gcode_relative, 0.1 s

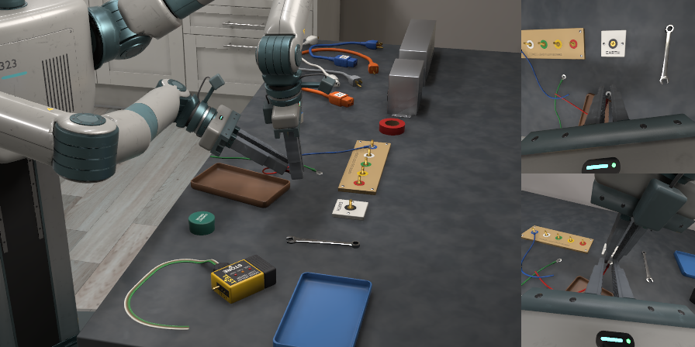R 487 328 91, 68 54 -49, 63 -77 2, 17. L 516 344 83, -1 20 -98, 68 -72 -15, 12. Camera 1641 -739 855, -67 59 -45, 67 75 -2

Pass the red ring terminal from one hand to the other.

T2 G91 G1 X0.0 Y0.0 Z0.0 A0.0 B0.0 C0.0 S0.0
